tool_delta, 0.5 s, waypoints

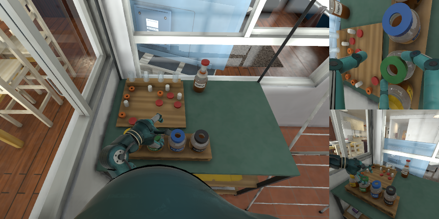R -38 592 305, 32 82 48, -45 57 -68, 77, tips 0 -47 153, 41 23 152, -40 23 153. Base. Head -8 55. Camera 761, 0 82 57, 100 0 0

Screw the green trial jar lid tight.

R500500502500500500472t500514498i485491497m516491497 B500500500 E501500
